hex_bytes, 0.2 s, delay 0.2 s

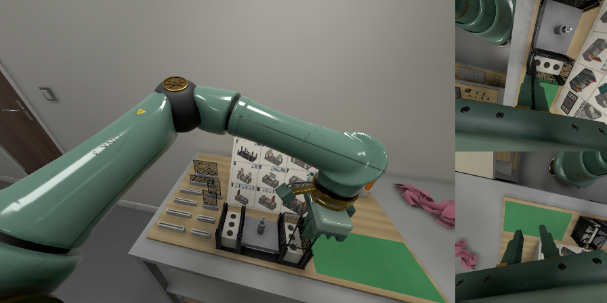R 444 265 118, 0 100 -1, -98 0 -21, 29. L 186 348 189, -1 100 1, 21 -1 98, 2. Base. Camera 546, 0 56 83, 100 0 0

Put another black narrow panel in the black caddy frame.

800800800800800800BC37F87F99B17FD807800FFB800800800
